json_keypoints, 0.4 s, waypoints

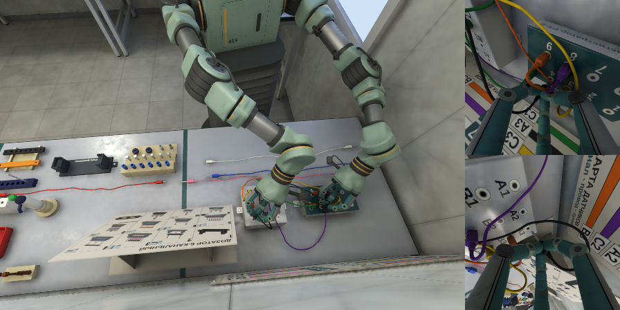R 703 -140 135, 37 -49 -79, 48 -62 62, 4, tips 0 -8 142, 11 3 143, -11 3 143. L 726 107 85, 34 -50 -79, -45 66 -61, 2, tips 0 4 141, 11 -3 143, -11 -2 144. Base. Camera 802 -242 777, -44 12 -89, 28 96 0
{"right": {"points": [658.0, -81.1, 229.5, 696.9, -132.4, 127.5, 708.5, -147.6, 142.4], "thumb": [0.0, -8.1, 141.9], "index": [10.9, 3.2, 142.9], "middle": [-10.6, 2.9, 142.9]}, "left": {"points": [685.2, 167.4, 180.5, 721.5, 114.0, 78.7, 731.3, 99.7, 92.1], "thumb": [0.0, 4.5, 141.0], "index": [10.8, -2.8, 143.4], "middle": [-11.1, -2.3, 143.8]}, "base": [0.0, 0.0, 0.000]}

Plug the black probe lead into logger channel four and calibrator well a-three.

{"right": {"points": [656.5, -82.5, 223.6, 693.4, -130.5, 118.7, 709.5, -151.3, 139.2], "thumb": [0.0, -7.7, 141.6], "index": [-18.1, -0.8, 123.9], "middle": [17.4, -0.1, 124.0]}, "left": {"points": [685.1, 167.4, 180.4, 720.2, 115.8, 77.0, 732.3, 97.9, 93.6], "thumb": [0.0, -5.8, 134.9], "index": [-12.2, 7.3, 127.7], "middle": [13.7, 7.6, 126.6]}}
